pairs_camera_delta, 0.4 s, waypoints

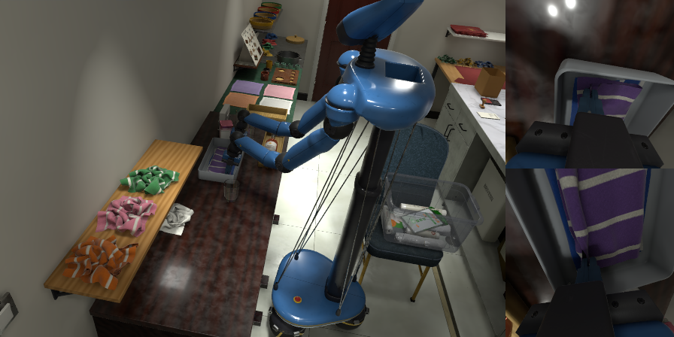R -106 -122 2283, -26 78 58, -96 -28 -5, 3. L -137 20 2075, -26 77 58, -96 -29 -5, 3. Base. Camera 1247, 7 -82 -57

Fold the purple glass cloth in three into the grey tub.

R: position x=+4 y=-1 z=-2 grip=+19 | L: position x=+10 y=+2 z=-3 rotation rx=-0.1 ry=+0.0 rz=-0.1 grip=+19 | base forward=+0 left=+0 turn_left=+0.0
